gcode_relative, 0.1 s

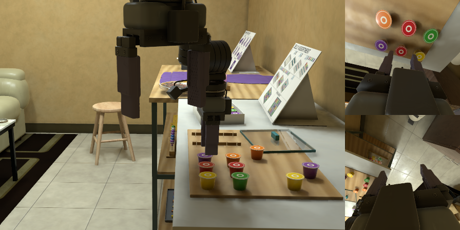R 578 -213 278, 0 0 -100, 0 -100 0, 94. L 312 105 88, -2 1 -100, 85 -53 -2, 49. Base. Camera 1000 -517 389, -78 58 -24, 60 80 1

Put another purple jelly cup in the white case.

T2 G91 G1 X12.8 Y-12.1 Z-2.7 A-0.2 B-0.3 C0.0 S49.2
